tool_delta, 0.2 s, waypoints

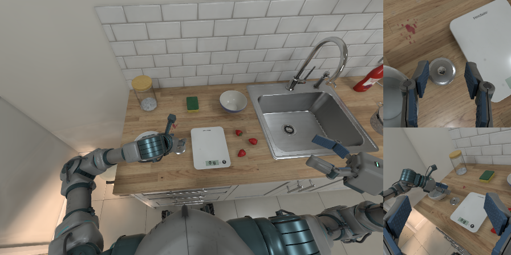R 292 365 177, -78 13 61, 62 35 71, 96. L -61 622 343, 28 78 56, 91 -3 -42, 50. Base. Camera 1649, 0 84 54, 100 0 0

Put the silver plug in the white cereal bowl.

R500500500500500500500 L483495511507493497500
